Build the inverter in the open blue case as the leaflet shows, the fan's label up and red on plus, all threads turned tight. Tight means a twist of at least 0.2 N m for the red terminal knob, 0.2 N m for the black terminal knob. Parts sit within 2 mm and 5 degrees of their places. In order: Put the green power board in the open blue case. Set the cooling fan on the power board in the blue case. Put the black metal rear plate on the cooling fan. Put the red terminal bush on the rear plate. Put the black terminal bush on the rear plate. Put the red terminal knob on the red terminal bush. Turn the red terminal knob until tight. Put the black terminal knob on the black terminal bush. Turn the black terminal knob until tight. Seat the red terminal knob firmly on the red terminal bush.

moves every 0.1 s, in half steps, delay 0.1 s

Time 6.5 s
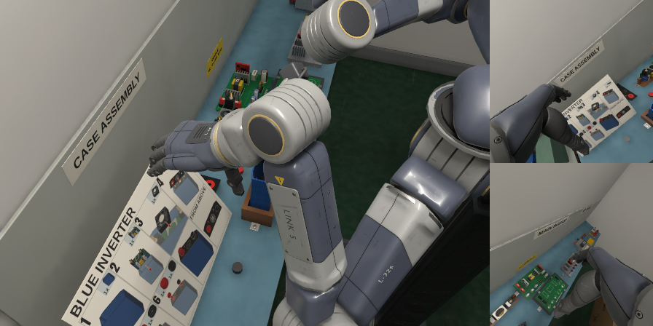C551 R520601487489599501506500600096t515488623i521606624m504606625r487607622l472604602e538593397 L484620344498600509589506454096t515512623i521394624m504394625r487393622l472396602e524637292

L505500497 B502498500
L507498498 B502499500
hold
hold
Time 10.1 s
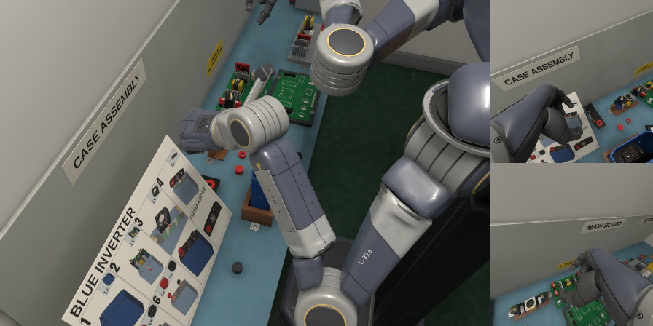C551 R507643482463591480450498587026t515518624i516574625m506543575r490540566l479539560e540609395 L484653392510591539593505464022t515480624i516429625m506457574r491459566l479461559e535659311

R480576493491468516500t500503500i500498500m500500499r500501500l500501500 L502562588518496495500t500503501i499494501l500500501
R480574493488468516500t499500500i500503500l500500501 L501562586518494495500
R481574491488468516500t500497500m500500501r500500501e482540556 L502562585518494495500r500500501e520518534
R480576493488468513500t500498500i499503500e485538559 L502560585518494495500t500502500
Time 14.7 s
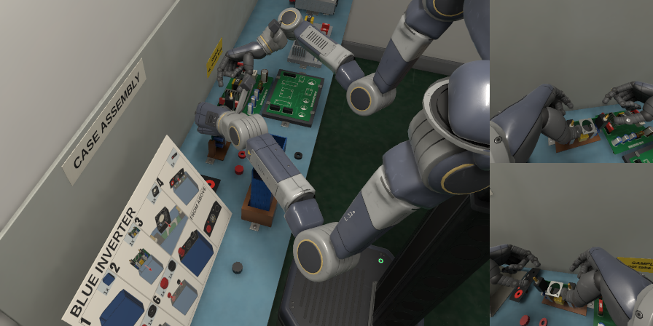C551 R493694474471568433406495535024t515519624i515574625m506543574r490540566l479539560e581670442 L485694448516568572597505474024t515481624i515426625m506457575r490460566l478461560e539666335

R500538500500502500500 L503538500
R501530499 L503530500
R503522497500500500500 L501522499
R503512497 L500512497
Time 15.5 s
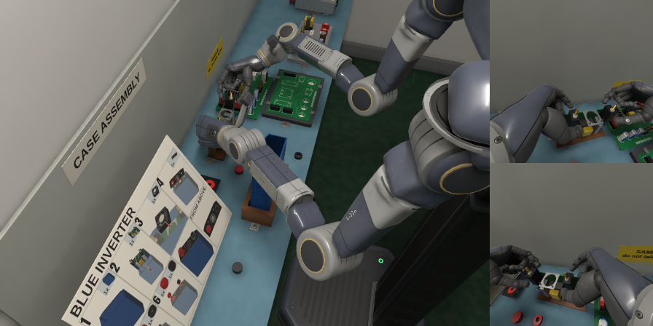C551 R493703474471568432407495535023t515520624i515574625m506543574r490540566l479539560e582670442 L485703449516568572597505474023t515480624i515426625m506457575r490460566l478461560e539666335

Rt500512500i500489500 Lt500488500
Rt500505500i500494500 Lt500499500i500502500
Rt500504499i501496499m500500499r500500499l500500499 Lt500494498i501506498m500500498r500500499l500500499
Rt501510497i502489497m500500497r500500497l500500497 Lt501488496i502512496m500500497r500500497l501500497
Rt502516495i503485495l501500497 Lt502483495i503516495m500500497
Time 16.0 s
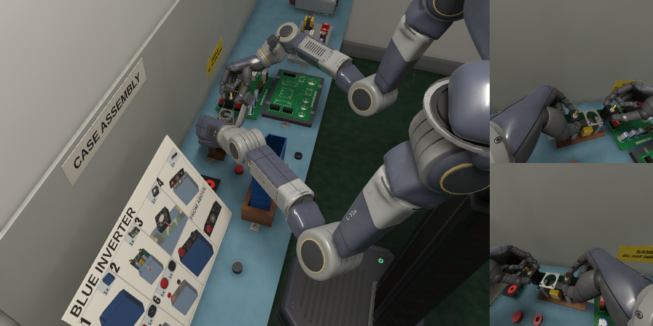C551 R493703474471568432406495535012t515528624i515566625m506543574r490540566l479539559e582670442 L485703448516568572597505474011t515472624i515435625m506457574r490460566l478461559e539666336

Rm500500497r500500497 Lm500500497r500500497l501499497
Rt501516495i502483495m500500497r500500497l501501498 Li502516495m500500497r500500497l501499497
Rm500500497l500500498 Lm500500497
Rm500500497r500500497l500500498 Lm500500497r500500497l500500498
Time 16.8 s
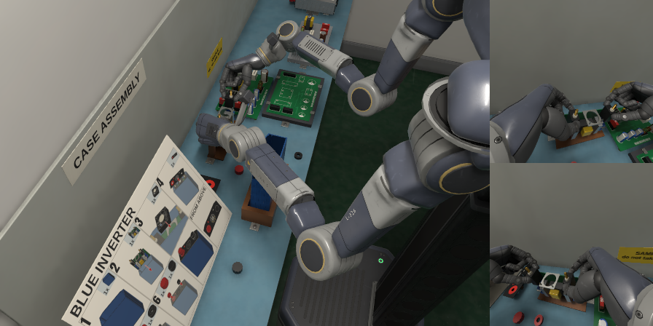C551 R493699475471568433407495535010t515529624i515564625m507543566r491540558l479540553e581670442 L485699449516568572597505474010t515471624i515435625m507457566r490459558l479460553e539666335

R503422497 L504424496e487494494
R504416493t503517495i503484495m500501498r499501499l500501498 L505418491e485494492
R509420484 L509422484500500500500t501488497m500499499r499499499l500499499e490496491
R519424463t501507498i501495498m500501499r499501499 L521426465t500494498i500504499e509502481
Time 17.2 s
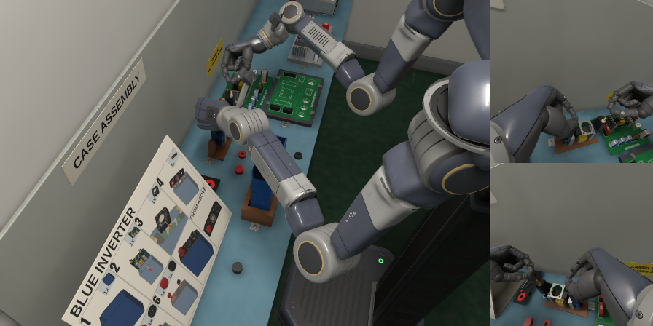C551 R493682473471568433407495535000t516541621i517552622m507544563r490542557l478541551e581670442 L485682447515568572597505475000t516459621i517448621m507456563r490458557l478459551e538666334

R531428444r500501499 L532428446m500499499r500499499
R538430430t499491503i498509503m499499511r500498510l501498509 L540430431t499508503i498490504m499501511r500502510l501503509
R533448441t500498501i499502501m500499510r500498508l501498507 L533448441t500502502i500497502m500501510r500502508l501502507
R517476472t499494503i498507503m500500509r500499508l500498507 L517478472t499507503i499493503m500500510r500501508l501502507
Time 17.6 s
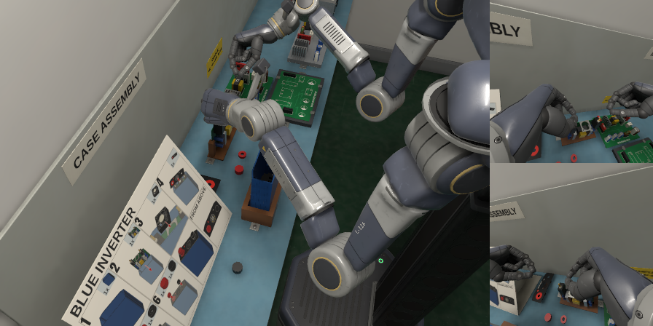C551 R500668461471568433407495536000t516537623i516557624m506543571r490540563l479539557e588671438 L492668434515568572597505475000t515463623i516442624m506457571r490460563l479461557e546668329

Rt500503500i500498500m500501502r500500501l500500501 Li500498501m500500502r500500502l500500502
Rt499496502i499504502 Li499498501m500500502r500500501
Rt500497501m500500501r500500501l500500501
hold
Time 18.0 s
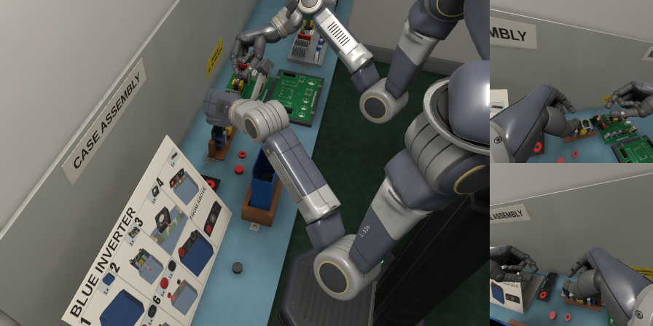C551 R500668460471568432407495535002t515535624i516560626m506544573r490540565l479539559e588671438 L492668434515568572597505475003t515466624i516440626m507457574r490460566l479461559e547669329

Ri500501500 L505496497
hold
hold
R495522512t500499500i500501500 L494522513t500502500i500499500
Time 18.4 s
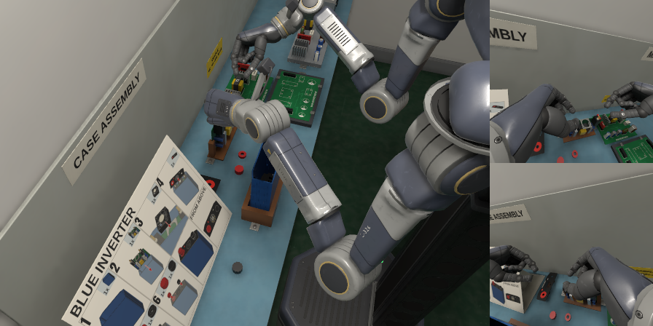C551 R501668460471568433406495535003t515534625i516560625m507544574r490540566l478539560e588671438 L492668434515568572597505475003t515466624i516440626m507457575r490460566l479461559e547669329

R487544526t500490500i499509500 L487544526t500510500i499490500
R482560535t500486500i499514500 L482560535t500514500i499486500
R480568541 L480566541
R481568542 L480568541i500494500
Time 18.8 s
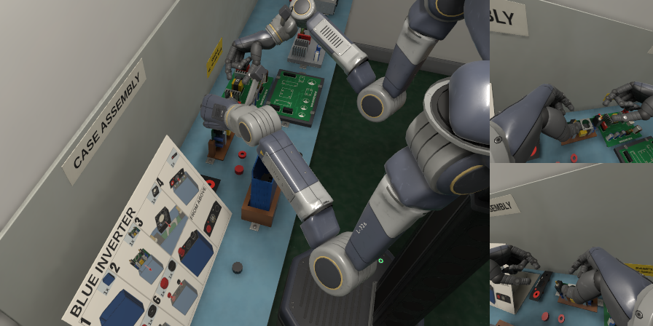C551 R497680467471568432406495535021t515522625i515572626m507544574r490540566l478539560e586671440 L488680441516568572597505474021t515478624i515428626m507457575r490460566l479461559e543668331

R482564538i500502500 L481564537
R486550531 L486550528
R491536519 L491536519
R496518510 L496518510
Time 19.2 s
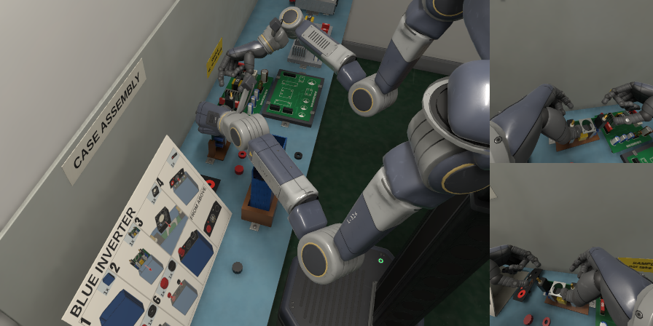C551 R493691474471568432406495535024t515519624i515574626m507544574r490540566l478539560e581670442 L485692448516568572597505474024t515481624i515426626m507457575r490460566l479461559e539666335

hold
hold
hold
hold
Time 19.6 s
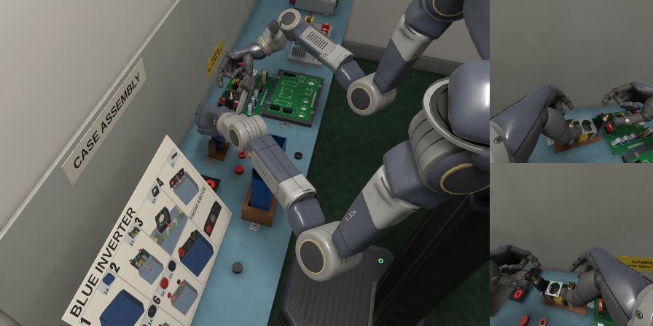C551 R493692475471568432406495535025t515519624i515574626m507544574r490540566l478539560e581670442 L485692449515568572597505475024t515481624i515426626m507457575r490460566l479461559e539666335

hold
L501500499
L503500497
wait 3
R501516499 L501516499497500500500
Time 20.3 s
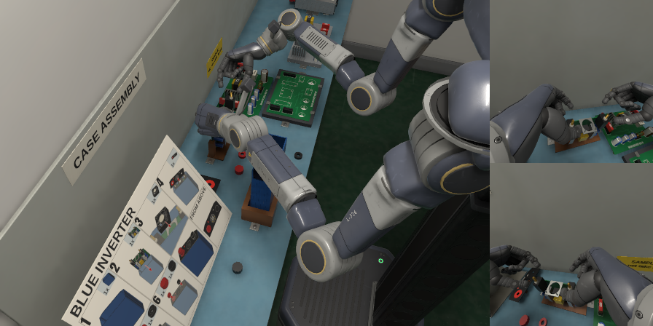C551 R493692475471568433406495535025t515519624i515574626m507544574r490540566l478539560e581670442 L485692449515568572597505475024t515481624i515426626m507457575r490460566l479461559e539666335

R500534497 L500534497e493496499
R501542499 L500540497
R503538497 L500536497
R503530497 L503530500
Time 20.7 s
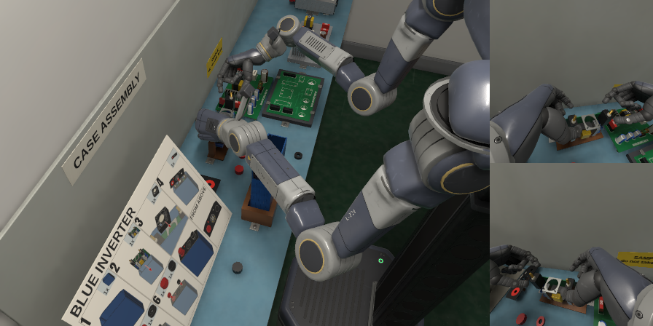C551 R493699475471568432406495535025t515519624i515574626m507544574r490540566l478539560e582670442 L484699448515569571597505475024t515481624i515426626m507457575r490460566l479461559e539666335

R501522499 L501522499
hold
L503502497
R501498499
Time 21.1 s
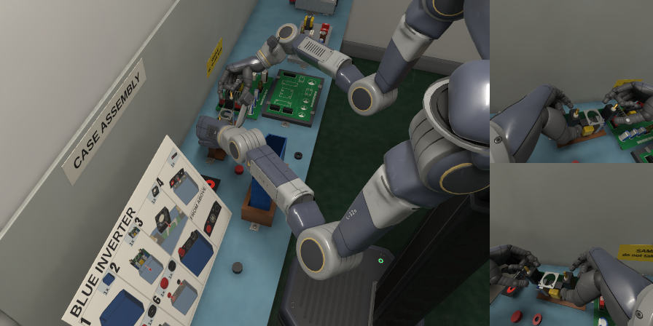C551 R493703475471568432407495535025t515519624i515574626m507544574r490540566l478539560e582670442 L485703448515569571597505475024t515481624i515426626m507457575r490460566l479461559e539666336

Rt500509500i500491500 Lt500491500i500509500
Rt500513500i500487500 Lt500488500i500513500
Rt500512500i501488500 Lt500488500
Rt501505499i501495499m500500499l501500499 Lt500496500
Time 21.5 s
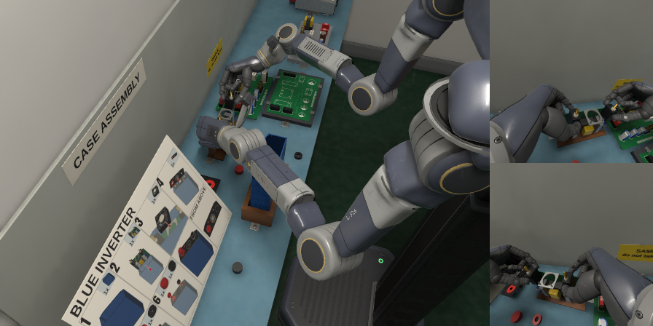C551 R493703475471568433407495535012t515528625i515565626m507544574r490540566l478539560e582670442 L485703448515569571597505475011t515472625i515434626m507457575r490460566l479461559e540666336

Rt501510497i502491497m500500497r500500497l501500498 Lt501498499i501507498m500500499
Rt501516494i502484494l501500497 Lt501491497i502513496m500500497r500500498l500500498
Rt501517495m500500497r500500497 Lt502484495i503519494r500500497l501500497
Rt501518495i502483495m500500497r500500497l501500497 L503500500t501483495i503519494m500500497
Ri503484495m500500497r500500497 Lt501482495i503519494m500500497r500500497l501499497
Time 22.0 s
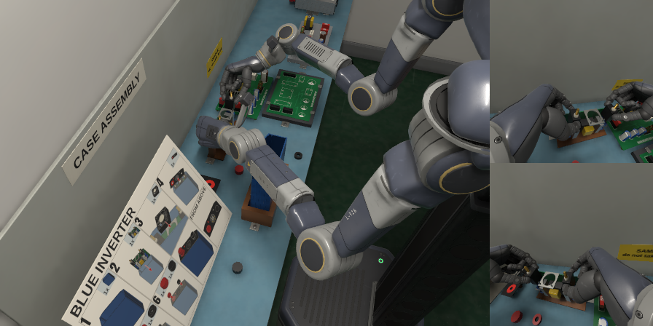C551 R493704475471568432406495535011t515528624i515564625m507544570r490540562l479539556e582670442 L484704448515569571597505475010t515472624i515436626m507457572r490460563l479461557e539666336

Rm500500497r500500497l500500498 Lm500500497r500500497
Rt502518495m500500497r500500497l500500498 Lm500500497l500500498
Lm500500497r500499497l500500498
Rm500500497r500501497l500501498
R501496499 L503496500t502483495m500500497r500499497l500499498
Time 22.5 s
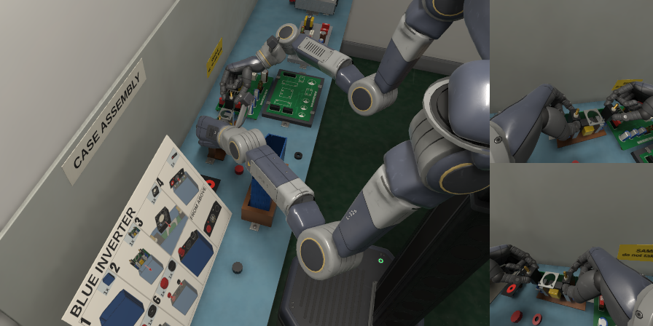C551 R493704475471568433407495535010t515529624i516564625m507544566r490540558l479539553e582670442 L485704448515569571597505475010t515471624i515436626m507456567r490459559l479460553e539666336

R501492499m500500497 L503492500
R501486499m500501498r500501499l500501499 L501486499m500500497r500499498l500499498
R501478499 L501480499
R501466499 L503466500
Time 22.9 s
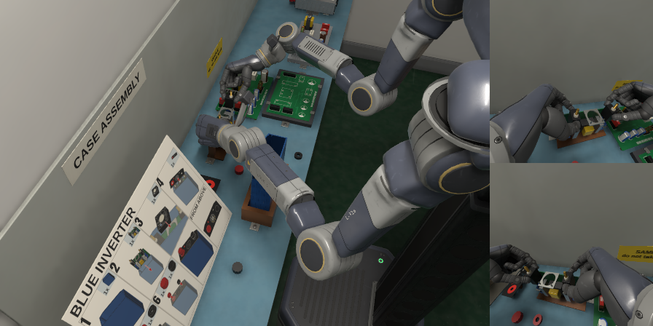C551 R493702475471568432407496535011t515529624i516564625m507545563r490541557l478541552e582670442 L484701448516569571597504475010t515472624i515436626m507456564r490458557l478459551e539666336

R503448500r499501499l500501499 L503450500m500499499r499499499l500499500
R503430497 L503434497
R503416497 L503420497
R509414487 L510416485e485494490
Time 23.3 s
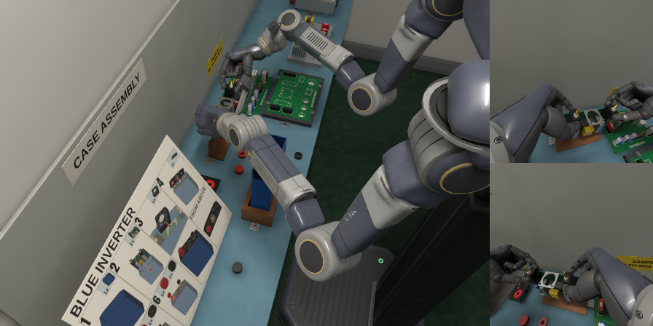C551 R493688474471568433407495535011t515529624i516564625m507545563r490542556l478542551e581670443 L485688448515569571597505475011t515472624i515436626m507455563r489458556l478458551e538666335

R521418465 L522420463
R532424440 L531422442
R540426428 L540424428
R544430421 L544428421
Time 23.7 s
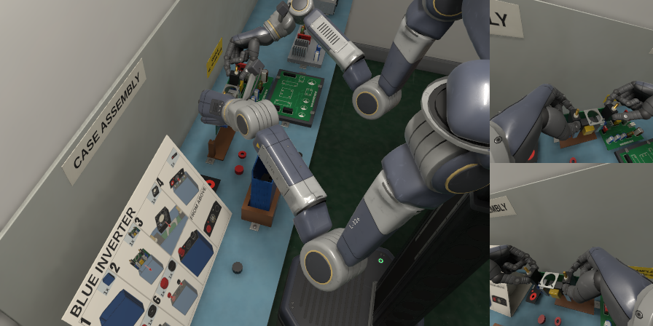C551 R499671464471568433407495535011t515529624i516564625m507545563r490542556l478542551e587671439 L490671437515569571597505475011t515472624i515436626m507455563r489458556l478458551e544668330

R543434418 L545434419
R543438418 L545438419500502497500
R545442417 L545442417
R547448414t503518495r500501500 L547448414
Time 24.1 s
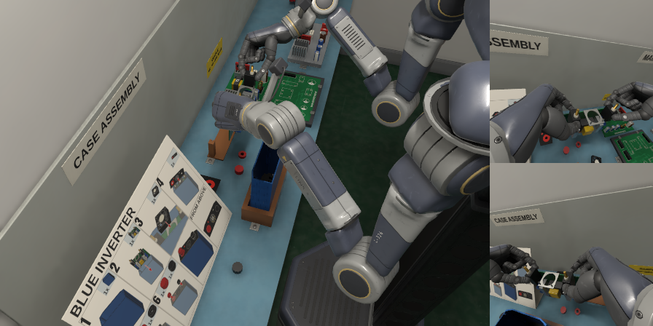C551 R508658446471568433407495536011t515529624i516564625m507545563r490542556l478542551e598672436 L500658420516568571597504475011t515472624i515436626m507455563r489458556l478458551e560671329

R550454408499498499500 L551456409
R550472411 L552472412
R546500418500500500500 L546500418
R535522437 L536524438e604472582
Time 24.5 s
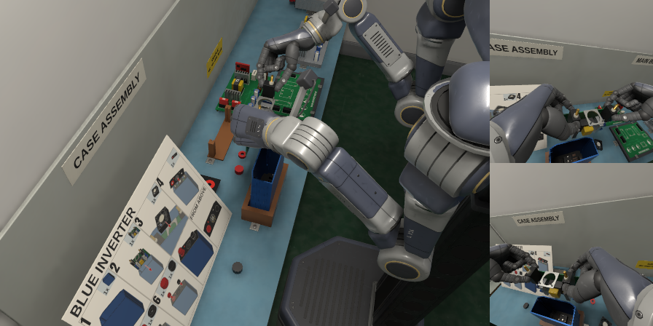C551 R518653427472569433407496535011t515529624i516564625m507545563r490543556l478542551e614671436 L510652400516568571597504475011t515472624i515436626m507455563r489458556l478458551e584671344

R519534466 L521538468e574472555
R508532488 L508536488
hold
L501506499
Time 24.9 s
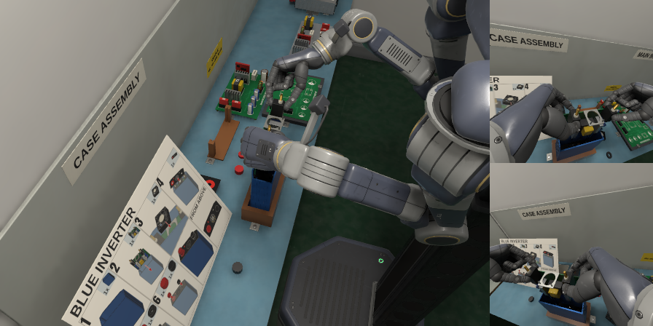C551 R521658422472568433407496535011t515529624i516564625m507545563r490543556l478542551e624668437 L512658396516568571597504474011t514472624i515436626m507455563r489458556l478458551e594667352

hold
hold
R504502496504500498500 L504506496504500498500
R502506494507498498500 L505514494507498498500
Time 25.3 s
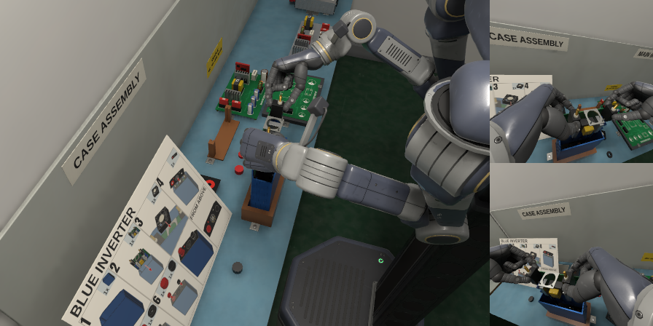C551 R521659422472569433407496535011t515529624i516564625m507545563r490543556l478542551e624668437 L512659396517568572597503474011t515472624i515436626m507455563r489458556l478458551e595666353

R501506493 L505514494
R501508496 L503510497503500500500
R503508497 L501506499
R501504496 L501504496
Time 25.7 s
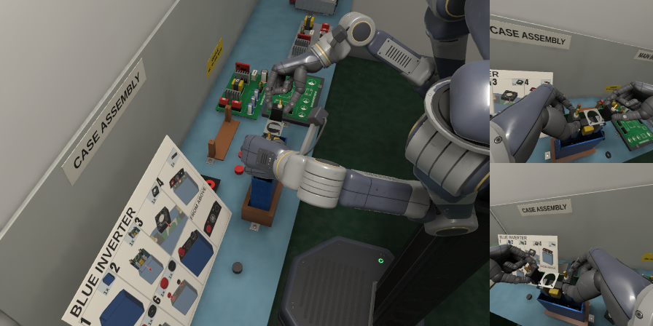C551 R521661421473571435406496534011t515529624i516564625m507545563r490543556l478542551e625668438 L512662395516566574597504475011t515472624i515436626m507455563r489458556l478458551e598664356

R501502496 L503502497
R503504497 L503502500497500500500
R503506500497500500500 L504502501
R503506503 L504502501496500502500
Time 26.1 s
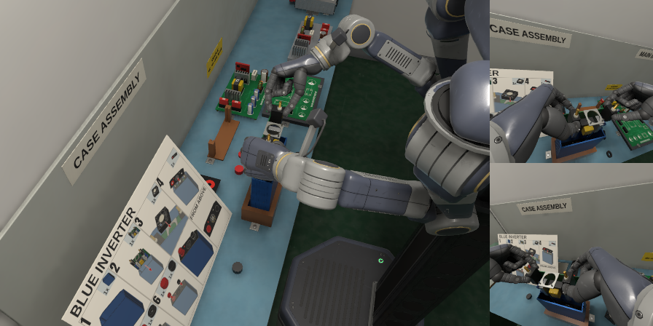C551 R521662421473570434406496534011t515529624i516564625m507545563r490543556l478542551e626668438 L513662395516566573597503475011t514472624i515436626m507455563r489458556l478458551e599664356

R503506503496500502500t504518495 L503502503
R503508503 L503504503497500500500
R501510501499500499500 L503508503
R501512501 L500510503499500499500
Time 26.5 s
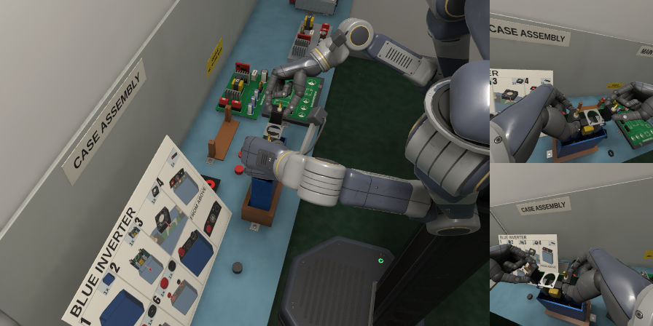C551 R521664422473569433406497534011t516529625i516564625m507545563r490543556l478542551e628667437 L513664396516568571597503475011t514472624i515436626m507455563r489458556l478458551e599664355

L501506501
R501502499 L503502500
hold
hold
hold
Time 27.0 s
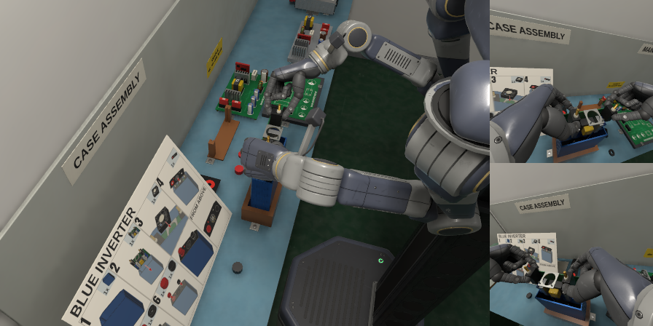C551 R521665422473569432406497534011t516529625i516564625m507545563r490543556l478542551e628667437 L512665396516568571597502475011t514472624i515436626m507455563r489458556l478458551e600663355

Le496506486
Le496510472
Le495508466
Le495506469
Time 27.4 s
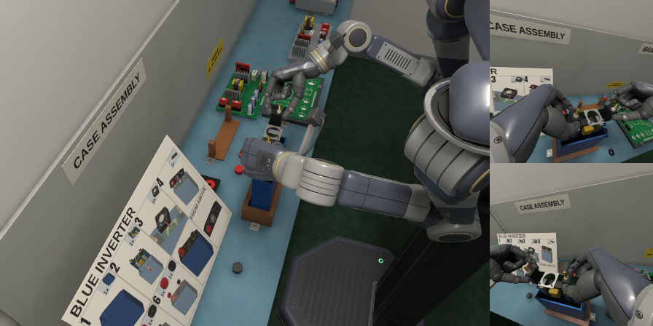C551 R521665422473569432406497534011t516529625i516564625m507545563r490543556l478542551e628667437 L513665396516568571597502475011t514472624i515436626m507455563r489458556l478458551e599665351

Le495506469
R501510499 L503510500e501502474
R501524499e517492507 L503524500e512496487
R501540499e525488508 L503540500
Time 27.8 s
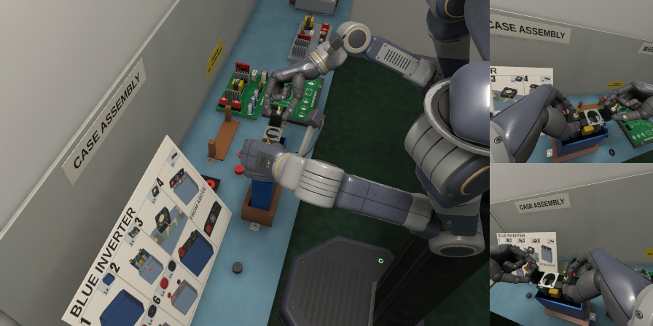C551 R521668422473569432406497534011t516529625i516564625m507545563r490543556l478542551e630667438 L512668396516568571597502475011t514472624i515436626m507455563r489458556l478458551e600665346

R503550500 L503550500e519490493
R503554500 L503556500t504482495r500499500e518492489
R501556499 L501558499e515492495
R500550497500502500500 L501552499500500500500e510492501
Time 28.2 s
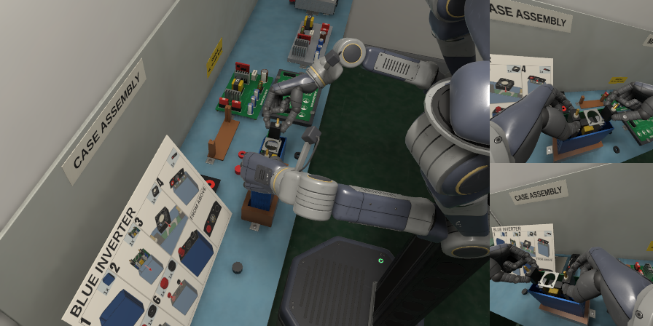C551 R521680422473569432406497534011t516529625i516564625m507545563r490543556l478542551e635664439 L512680396517568571597502475011t515472624i515436626m507455563r490457556l478458551e604663345

R501542499 L503542500e507494504
R503530500 L503532500
R501522499500500500500 L503522500
R501514499 L503512500
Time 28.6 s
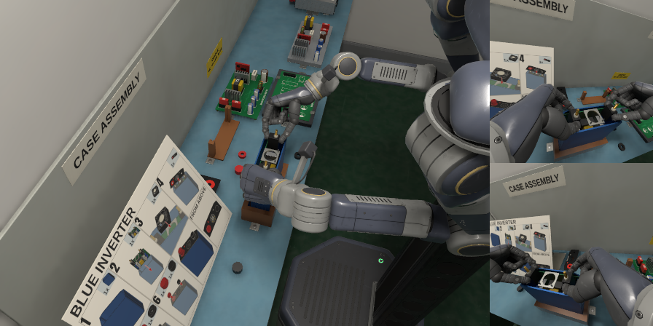C551 R521687422473569432406498535011t515529625i516564625m507545563r490543556l478542551e636663439 L512687396517568571597502475011t515472624i515436626m507455563r490457556l478458551e605663345

L501504499
hold
hold
Rt504516495i501486495 L503500500t501493498i501510497
Rt504512497i501490497m500500499 Lt501496499i501504499
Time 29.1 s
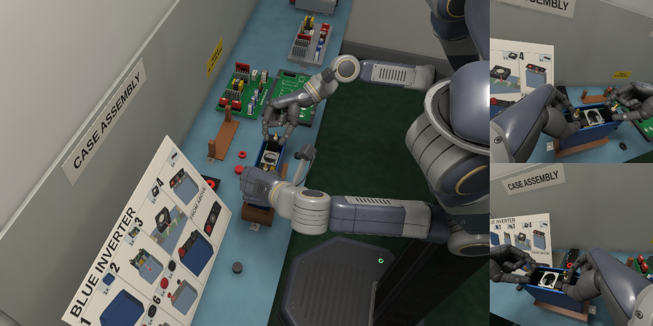C551 R521688422473569432406498535011t515529625i516564625m507545563r490543556l478542551e636663439 L512688396517568571597502475011t515472624i515436626m507455563r490457556l478458551e606663345

Rt504509498i500492498 L503498500t500499500i500501500
Rt503507498i500494498m500500501l500500501 Lt500499500i500501500
Rt502505499i500495499m500500502r500500501l501499502
Rt501504499i500496499m500499503r500499503
Rm500499504r500499503l501499503 Lt501499500
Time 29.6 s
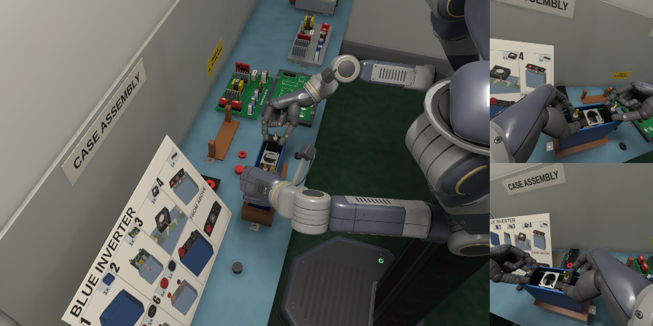C551 R521688422473569432406498535012t516528625i515566626m507545564r490542557l478541552e636663439 L512688396517568571597502475012t514472624i515434626m507455563r490457556l478458551e606663345

Rt500503499i500496499m499499504r500499503 Li500503499
Ri500497499m499500504r500499503l500499503
Rt500502500i500498500m500500502l500499501 Lt501504500i500498499
Rt500499500i500501500m501500499r500500499l500500499 L501498499i500495500m500500502r500501501l500501501
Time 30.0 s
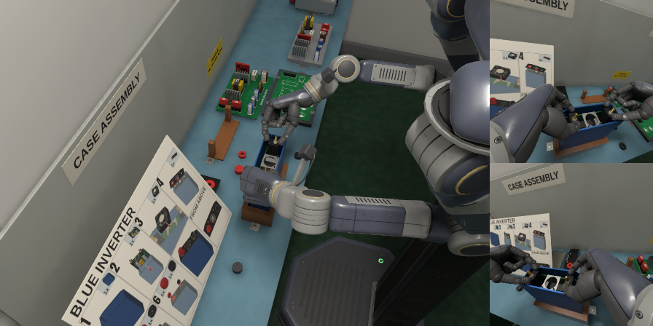C551 R521688422473568432406498535009t516530624i515564625m506544569r490541561l478540555e636663439 L513688396517568571597502475012t515473625i515436626m507455563r490457556l478458551e606662345

R501498499t500496500i500503500m501500499r500500499l500500499 L501496499t500503500i500494500m500502504r500500503l500500503
R501496499t500494500i500505500m500500501r500500501l501500501 L501496499t499503500m499502507r500502506l501502505
Li500499500m499501507r500501503l501501503
Rm499500502r500501503 L501498499t500501500m500499506r501503504l501502504
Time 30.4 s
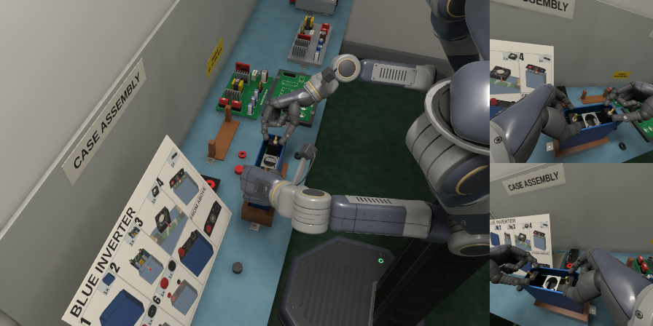C551 R521688422473569432406498535016t516525624i515569625m507543569r490541561l479540556e636663439 L513687396517568571597502475017t515476624i515430626m506458570r490459561l478460555e606663345

Rt499499500m499500502r500500502l500500502 Lm500500502r500501505
Rm500500502r500500502 Lm500500502l501501503
R501496499m500500502r500500502l500500502 L500496500m500500502r500500502l500500502
R501482499m500500502r500500502l500500502 L500482500r500500501
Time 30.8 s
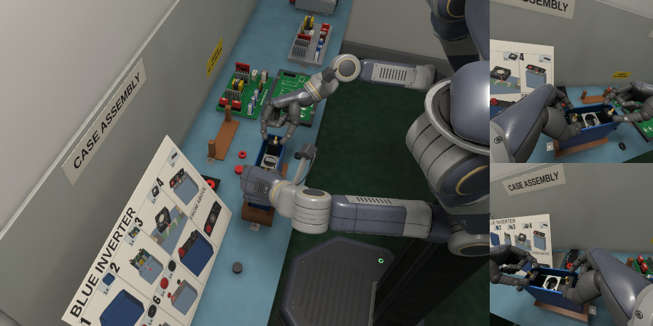C551 R521687422473569432406498535017t515524624i515570625m506543571r490541564l478540558e636663439 L512687396517568571597502475017t515476624i515430626m506457573r490460566l479461559e605663345

R501470499m500500502 L501470499m500499501l500500501
R501464499m500500502r500499501 L501464499
R500466500m500500502r500499501 L503466500
R500480500 L503480500
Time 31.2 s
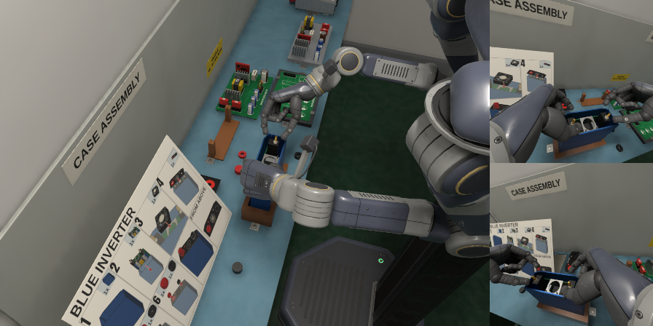C551 R521680422473569432406498535017t515524624i515570625m506543573r490540566l478540559e635664439 L513680396517568571597502475018t515476624i515430626m506457574r490460566l478461560e604663344

R503494500
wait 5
R501500499
hold
R501500499
hold
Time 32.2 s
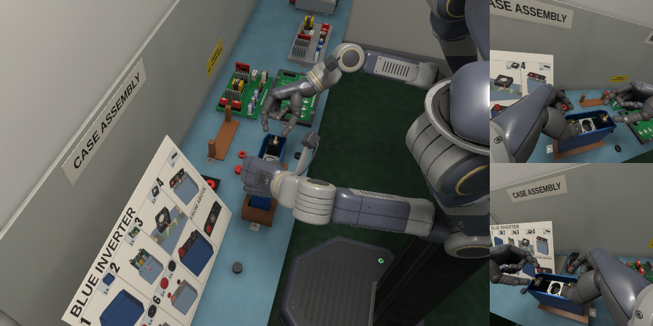C551 R521680422473569432406498535017t515524624i515570625m506543574r490540566l478540559e635664439 L513680396517568571597502475018t515476624i515430626m506457574r490460566l478461560e604663344

Rt500499500i500501500
R501494501504496498500t500490500i500509500 L492488485500498500500t500509500i500492500
R500486506512488495500t500489500i500510500 L481472464501494499500t500510500i500491500
R499484516521482495500 L467468441503490497500
R499488526527478494500 L456476420503486497500
